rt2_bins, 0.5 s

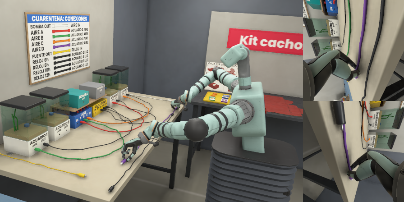R 531 -397 831, 2 -66 -75, 100 2 1, 0, tips 13 32 103, 14 47 104, 5 37 54. L 560 441 831, 7 66 -75, -99 10 0, 0, tips 13 -30 103, 14 -47 104, 6 -37 55. Base. Camera 96 1526 1501, 30 -91 -30, -94 -33 7

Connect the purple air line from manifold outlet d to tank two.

0 128 130 151 126 129 128 255 128 126 129 127 130 129 128 129 127 127 125 152 130 127 131 255 128 132 130 127 124 130 128 128 127 128 128 128
